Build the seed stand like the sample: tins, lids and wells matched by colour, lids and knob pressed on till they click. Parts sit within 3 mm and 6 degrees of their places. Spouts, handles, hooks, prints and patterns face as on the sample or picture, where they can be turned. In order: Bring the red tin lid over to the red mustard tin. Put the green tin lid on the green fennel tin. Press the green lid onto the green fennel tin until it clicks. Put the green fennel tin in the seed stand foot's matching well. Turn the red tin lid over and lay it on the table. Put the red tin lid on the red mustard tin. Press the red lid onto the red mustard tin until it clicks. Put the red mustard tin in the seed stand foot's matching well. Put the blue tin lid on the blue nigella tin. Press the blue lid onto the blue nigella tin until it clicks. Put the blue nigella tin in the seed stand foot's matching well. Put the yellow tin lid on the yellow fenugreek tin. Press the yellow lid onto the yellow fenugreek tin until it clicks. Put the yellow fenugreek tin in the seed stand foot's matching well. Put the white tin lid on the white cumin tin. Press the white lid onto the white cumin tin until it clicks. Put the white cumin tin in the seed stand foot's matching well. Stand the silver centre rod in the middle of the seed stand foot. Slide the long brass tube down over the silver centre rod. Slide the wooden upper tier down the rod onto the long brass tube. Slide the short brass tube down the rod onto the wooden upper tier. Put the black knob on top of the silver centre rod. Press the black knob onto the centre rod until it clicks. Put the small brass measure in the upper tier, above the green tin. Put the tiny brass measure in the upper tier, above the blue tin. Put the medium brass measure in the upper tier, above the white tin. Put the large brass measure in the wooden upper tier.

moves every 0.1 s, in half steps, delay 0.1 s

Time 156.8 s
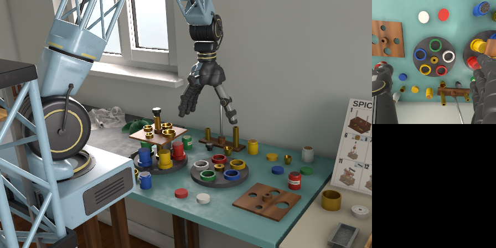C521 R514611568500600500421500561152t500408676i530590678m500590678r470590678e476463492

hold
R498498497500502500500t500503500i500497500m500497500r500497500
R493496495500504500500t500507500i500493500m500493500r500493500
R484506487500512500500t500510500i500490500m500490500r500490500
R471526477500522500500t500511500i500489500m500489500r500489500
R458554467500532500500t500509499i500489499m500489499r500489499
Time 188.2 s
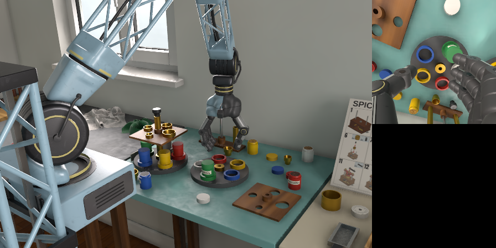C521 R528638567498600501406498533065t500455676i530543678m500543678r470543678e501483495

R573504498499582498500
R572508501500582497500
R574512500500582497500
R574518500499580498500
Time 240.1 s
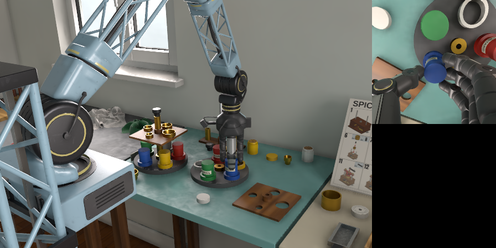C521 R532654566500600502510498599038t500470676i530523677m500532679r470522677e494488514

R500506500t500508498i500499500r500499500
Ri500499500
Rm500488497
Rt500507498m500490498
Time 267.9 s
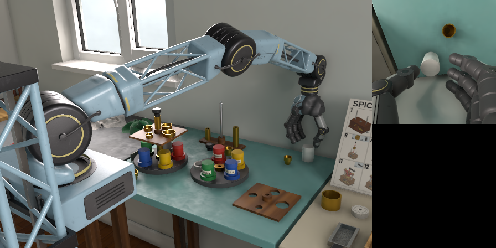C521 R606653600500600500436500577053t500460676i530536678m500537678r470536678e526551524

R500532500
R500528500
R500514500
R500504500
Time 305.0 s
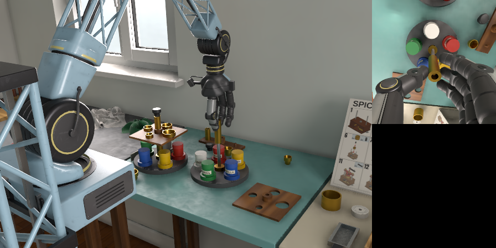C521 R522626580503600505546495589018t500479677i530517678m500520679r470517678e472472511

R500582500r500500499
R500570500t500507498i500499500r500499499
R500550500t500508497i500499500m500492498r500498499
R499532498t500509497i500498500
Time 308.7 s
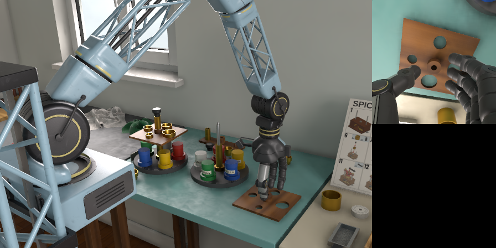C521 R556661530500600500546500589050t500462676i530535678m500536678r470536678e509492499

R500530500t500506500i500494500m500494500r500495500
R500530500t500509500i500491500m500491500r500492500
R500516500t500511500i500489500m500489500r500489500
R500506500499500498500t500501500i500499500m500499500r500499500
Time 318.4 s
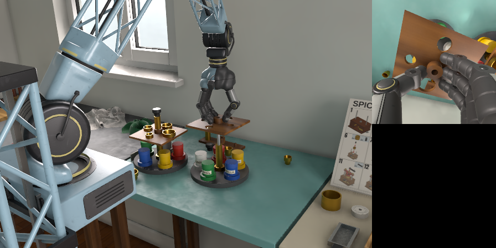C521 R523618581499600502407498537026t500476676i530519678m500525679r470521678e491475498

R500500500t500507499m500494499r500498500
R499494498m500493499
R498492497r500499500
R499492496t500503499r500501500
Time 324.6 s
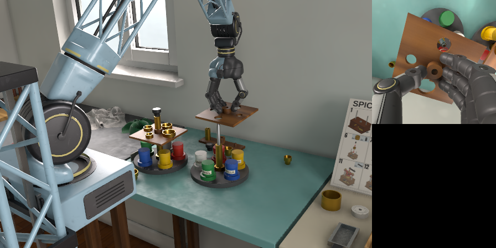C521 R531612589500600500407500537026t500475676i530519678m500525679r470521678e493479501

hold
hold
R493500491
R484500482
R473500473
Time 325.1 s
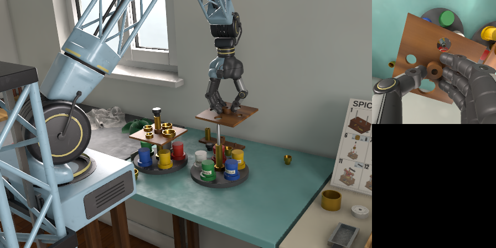C521 R531612589500600500407500537026t500475676i530519678m500525679r470521678e492478501

R468500469
R468500469
R472502471
R482506481
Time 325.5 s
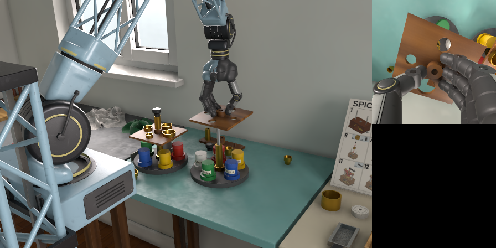C521 R525613583501600501407500537026t500475676i530519678m500525679r470521678e489474497

R493510491498500501500
R499514498
R500516500
R500514500
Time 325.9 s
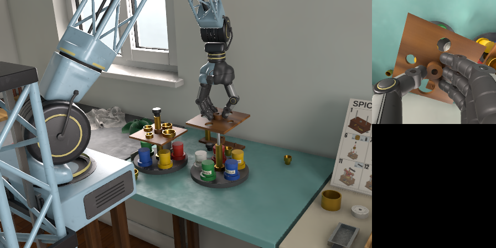C521 R522615580500600500407500537026t500475676i530519678m500525679r470521678e488473497

R500512500
hold
R500502500
hold
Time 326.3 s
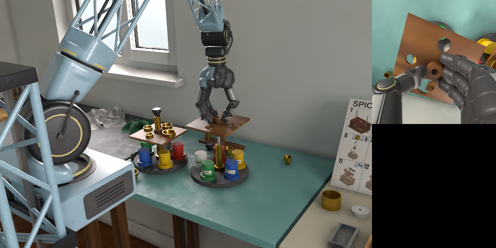C521 R522618580500600500407500537026t500475676i530519678m500525679r470521678e489475498

hold
R501500502
hold
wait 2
R500500500
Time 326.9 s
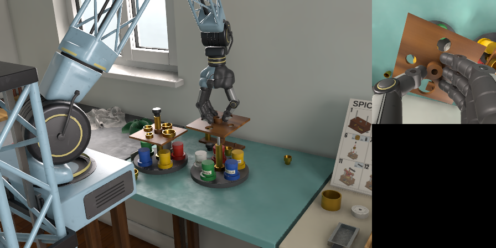C521 R523618581500600500407500537026t500475676i530519678m500525679r470521678e489475498

hold
R500502500
R500502500
R500504500
R501506502
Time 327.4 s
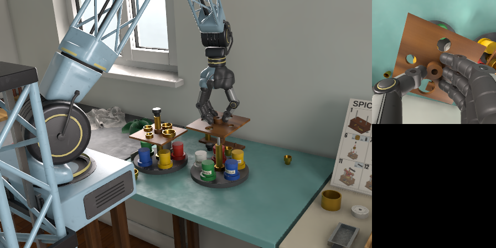C521 R523618581500600500407500537026t500475676i530519678m500525679r470521678e489475498

hold
hold
hold
R500502497500498500500
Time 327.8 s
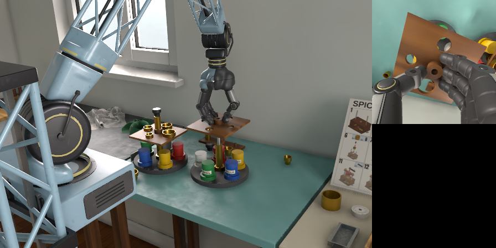C521 R523619581500600500407500537026t500475676i530519678m500525679r470521678e490476499

R500508497500496500500
R500510497
R500512500
R500512500
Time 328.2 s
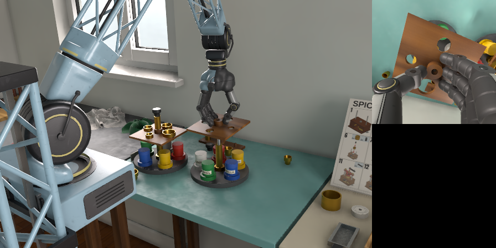C521 R523620581500600500406500535026t500475676i530519678m500525679r470521678e490476499

R500512500
R500506500
hold
hold
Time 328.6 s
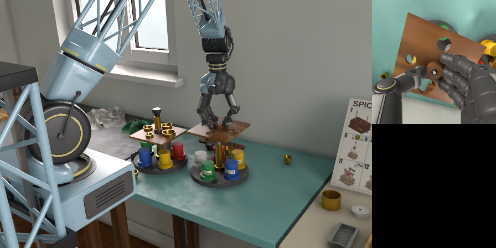C521 R523623581500600500406500535026t500475676i530519678m500525679r470521678e491477500

R500506500
R500516500
R498530501
R497538500
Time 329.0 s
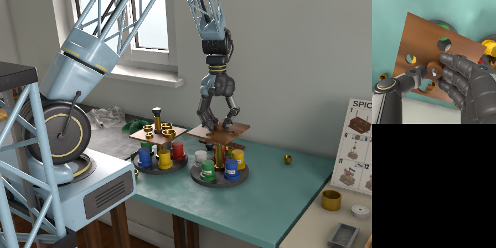C521 R523625581500600500406500535026t500475676i530519678m500525679r470521678e492478501

R499542498
R500540500
R500532500
R498522501
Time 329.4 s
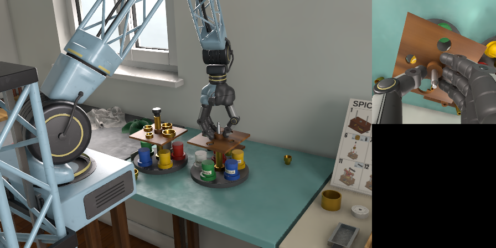C521 R523634581500600500406500535026t500475676i530519678m500525679r470521678e495482504

R500514500
R500512497
hold
R500502500
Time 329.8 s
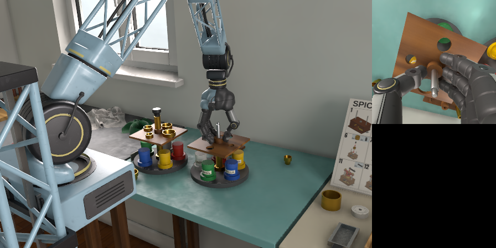C521 R523637581500600500406500535026t500475676i530519678m500525679r470521678e496484506

hold
hold
R500500500t500502499m500497499
Rt500501500m500499500
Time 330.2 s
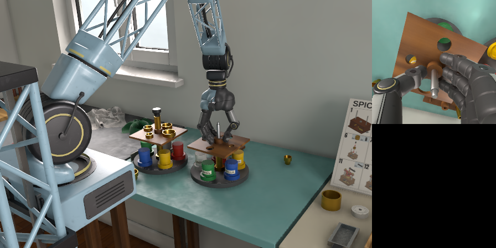C521 R523637581500600500406500535026t500475676i530519678m500525679r470521678e496484506

Rt500499500m500501500
R500496500i500501500r500501500
R500486500t500499500i500502500m500501500r500502500
R500470500t500498500m500501500
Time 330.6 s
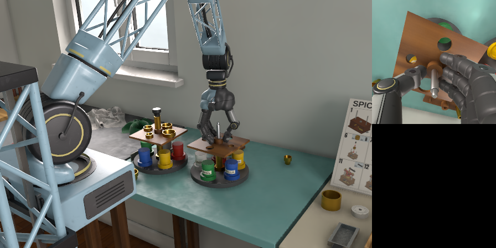C521 R523637581500600500406500535029t500474677i530519678m500526680r470522678e496484506

R500442500t500497500i500504500m500503500r500504500
R500418503t500494499i500508500m500505499r500507500
R497412512t500493499i500510500m500506499r500508500
R497422522m500504499
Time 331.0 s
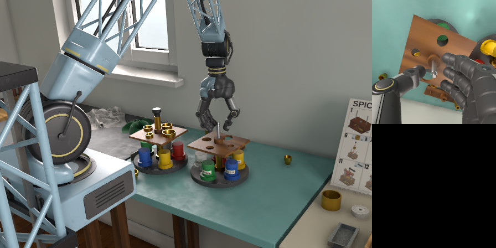C521 R523624581500600500406500535035t500471676i530525678m500529679r470527678e492479502

R497448538m500502499
R495472555
R492502580
R491522601
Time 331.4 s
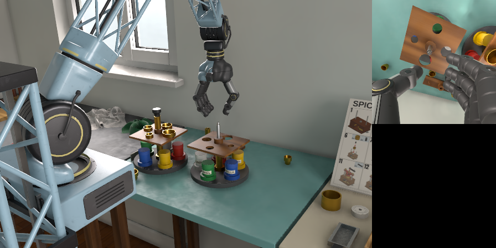C521 R522614590500600500406500535042t500466676i530531678m500532678r470531678e489476501

R491540614500502500500m500499500
R491548614
R488556614502502499500
R488558614
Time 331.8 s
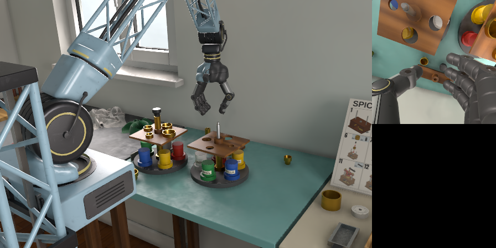C521 R520622613499600499407500536042t500466676i530531678m500531678r470531678e492489518

R490562613
R491564611502502499500
R490568610
R489572606503502498500
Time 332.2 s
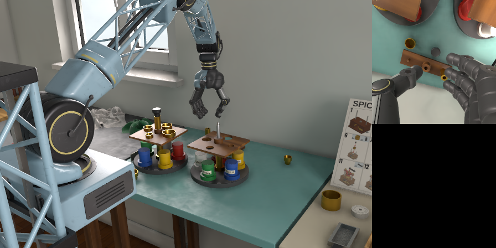C521 R518635636499600499407500537042t500466676i530531678m500531678r470531678e493508536

R492572590
R495568571
R498554545
R499538524
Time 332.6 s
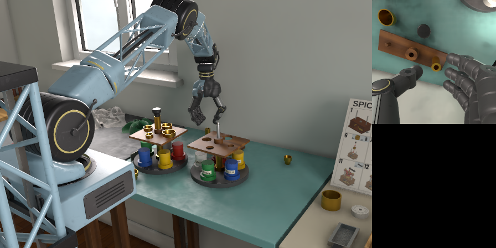C521 R516649653500600499407500538042t500466676i530531678m500531678r470531678e490529551

R501518507
hold
hold
hold
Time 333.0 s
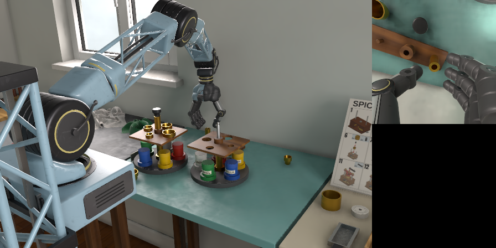C521 R516653655500600500407500538042t500466676i530531678m500531678r470531678e489534554

R500516497t500501500i500499500m500499500r500499500
R500532497t500505500i500495500m500495500r500495500
R500540497t500508500i500492500m500492500r500492500
R500532500t500511500i500489500m500489500r500489500
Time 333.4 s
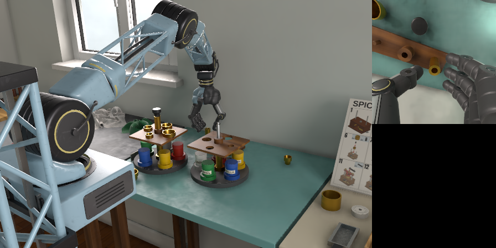C521 R516657655500600500407500538037t500468676i530529678m500529678r470529678e490536554

R500520500t500505500i500498500m500498500r500498500
R500512500t500509498i500496499m500496499r500496499
Rt500520493i500490497m500490497r500490497
Rt500530486i500483494m500482494r500483494
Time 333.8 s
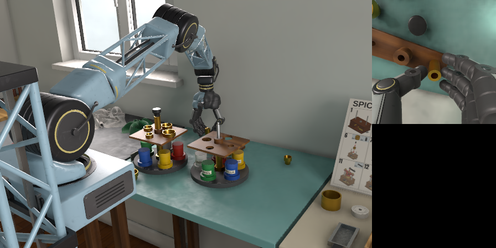C521 R516661655500600500407500538022t500477675i530522677m500522678r470522677e490539555

Rt500529485i500483494m500482493r500483494
R500498500t500523488i500488496m500476491r500488496
R502486499t500515493i500496499m500472490r500496499
R500470500t500510496i500501501m500476493r500501501
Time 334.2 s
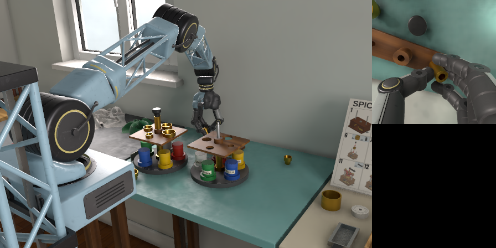C521 R516661655500600500407500538015t500490671i530504672m500528679r470505672e490539555

R500456500t500507499i500503503m500478494r500503503
R499450498t500504499i500505503m500479494r500505503
R500446497t500503500i500505503m500481495r500505503
R501444489t500501500i500505502m500484496r500505502
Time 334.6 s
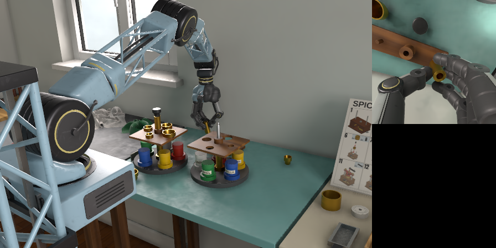C521 R516652655501600501407500538016t500486673i530508674m500526679r470508674e489534554

R504440466t500499500i500505502m500487496r500505502
R507432438t500499500i500505501m500489496r500505501
R509424411t500499500i500505501m500491497r500505501e521396427
R511424392i500504501m500493498r500504501
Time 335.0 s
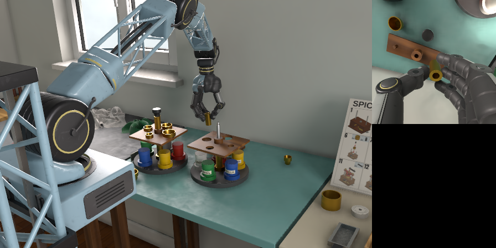C521 R517637644501600501407501538018t500480675i530514676m500522678r470514676e491515543

R512428383t500504499i500501501m500492498r500501501
R514430379t500508497i500498500m500490497r500498500
R514432379t500510496i500497499r500497499
R514436376t500510497i500497499m500489497r500497499
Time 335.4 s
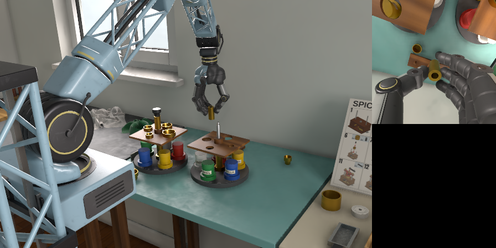C521 R520625623501600501407501538017t500480675i530515677m500521678r470515677e493498529

R513440375497500502500t500508498
R513444375t500506498
R513454385t500504498i500501500m500490496r500501500
R512466399t500503499i500502501m500491497r500502501
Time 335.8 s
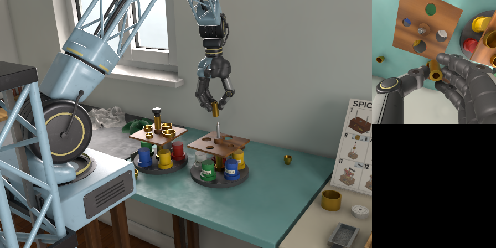C521 R522613597501600501407500538017t500481675i530513676m500522679r470513676e490481509

R510484429t500502500m500492497
R505498458i500502501r500502501
R502502483t500503499m500492497
Rm500493498
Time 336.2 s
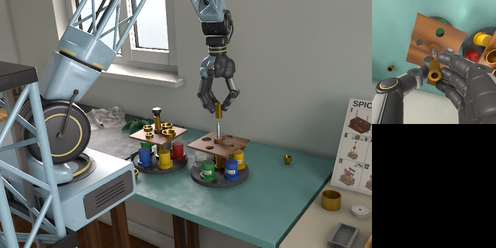C521 R524610584500600501407500538018t500479676i530515677m500521678r470515677e488473497

R500500500t500503499i500501500m500494498r500501500
hold
Ri500501500r500501500
hold
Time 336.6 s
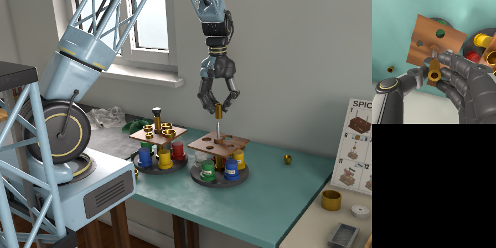C521 R524610584500600500407500538018t500479676i530516677m500521678r470516677e488473497

R499500496t500504498m500493498
R498502491t500505498i500499500r500499500
R496502485
R496504485t500506498m500492498
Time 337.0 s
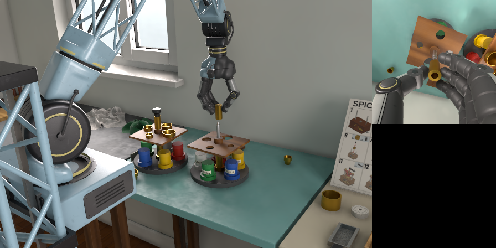C521 R523610583500600500407500538018t500480676i530516677m500521679r470516677e488473497

R496506488
R498508494
R499508498t500505499
R500512500t500504499
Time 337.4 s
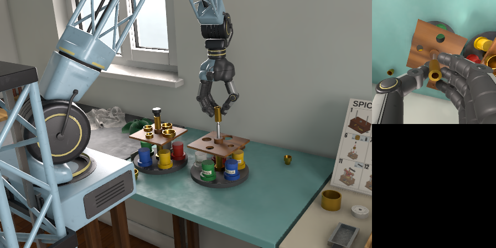C521 R523612581500600500407500538018t500480676i530515677m500521679r470515677e487472496

R500516500
R500516500t500503499i500501500m500493498r500501500
R500514500t500502499
R500514500m500494498
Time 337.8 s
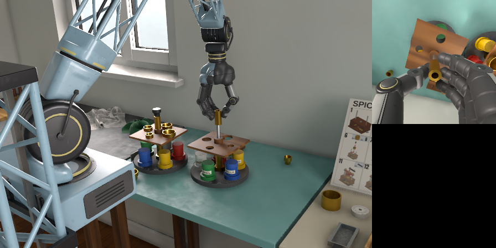C521 R523615581500600500407500538018t500480676i530515677m500521679r470515677e488473497

R500510500
Rt500504499m500493498
R500500500t500505498i500499500r500499500
Rt500506498
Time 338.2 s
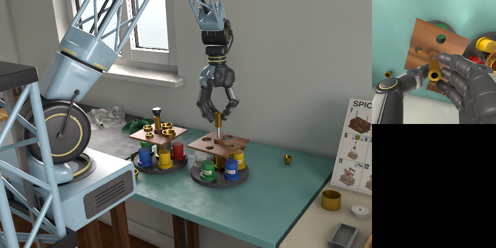C521 R523617581500600500407500538018t500479676i530516677m500521679r470516677e489474498

hold
R500504500
R500510500t500504499
R500522500
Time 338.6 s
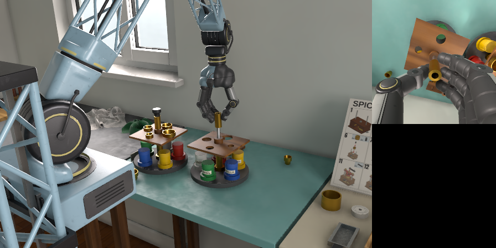C521 R523617581500600500407500538018t500480676i530515677m500521679r470515677e489474498

R500534500t500503499i500501500r500501500
R499540498
R499534498t500503499m500494498
R500522500
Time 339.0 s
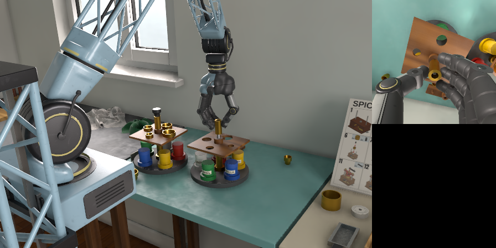C521 R523624581500600500407500538018t500479676i530516677m500521679r470516677e491477501

R500516500m500493498
R500512500t500504499
hold
hold
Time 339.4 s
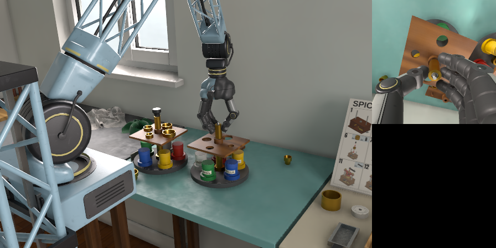C521 R523627581500600500407500538018t500479676i530516677m500521679r470516677e493479502

hold
hold
R500502500t500502499m500496499
Rt500500499m500499500
Rt500499500i500501500m500501500r500501500
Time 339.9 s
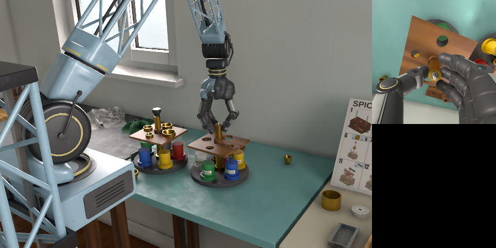C521 R523627581500600500407500538018t500479676i530516677m500521679r470516677e493479502

R500496500t500499500
R500486500t500499500i500502500m500502500r500502500
R499472506t500498500i500502500r500502500
R498464517t500495500i500506500m500505500r500506500
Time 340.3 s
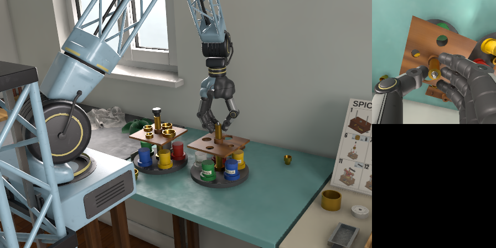C521 R523626581500600500407500538022t500478676i530517677m500523679r470517677e492479502

R496468534500498500500t500492500i500510500m500507499r500509500
R493488559t500490500i500512501m500509499r500512501
R489512580500496500500t500489500i500513501m500510499r500513501
R487540600500494500500t500490500i500511501m500508500r500511501
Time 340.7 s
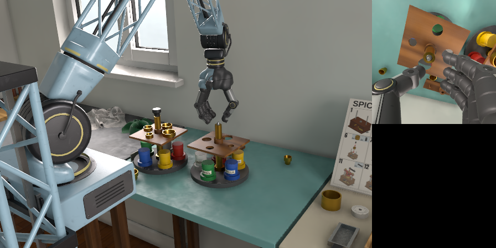C521 R522621590500600500407500537037t500470676i530527678m500530678r470527678e491478504

R486562608500494500500m500505500
R486576608i500504500r500504500
R488584604502496499500
R489590598502494499500
